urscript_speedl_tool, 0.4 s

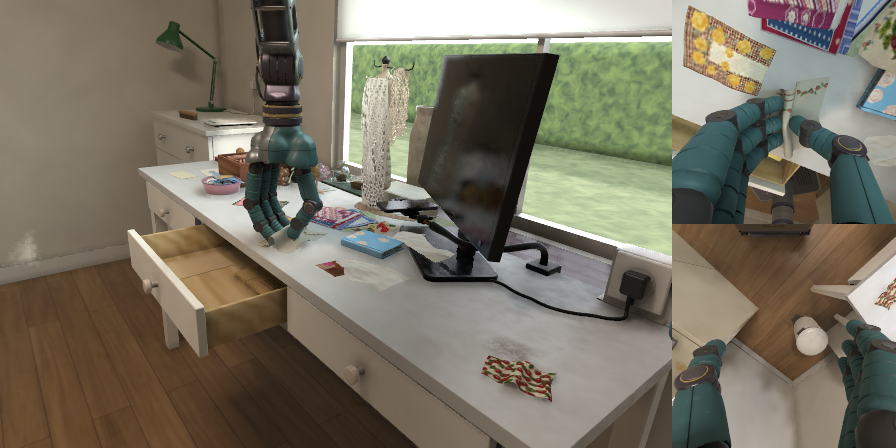R 271 161 157, 0 100 0, 15 0 99, 202, tips 0 -119 232, 37 116 235, 0 116 235, -37 116 235. L -108 366 997, 1 100 -1, 91 -1 -42, 8, tips 0 23 231, 37 -13 234, 0 -13 234, -37 -13 234. Camera 1145, 1 34 94, 100 -3 0

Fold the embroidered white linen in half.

speedl(in_tool([0.000, 0.001, 0.000, 0.00, 0.00, 0.00]), a=5) # right
rq_move(0) # right
set_thumb([0.000, 0.000, 0.000]) # right
set_index([0.000, 0.000, 0.000]) # right
set_middle([0.000, 0.000, 0.000]) # right
set_ring([0.000, 0.000, 0.000]) # right
speedl(in_tool([-0.001, 0.000, -0.009, -0.07, 0.02, -0.06]), a=5) # left
rq_move(251) # left
set_thumb([0.000, 0.000, 0.000]) # left
set_index([0.000, 0.013, 0.001]) # left
set_middle([0.000, 0.015, 0.001]) # left
set_ring([0.000, 0.015, 0.001]) # left
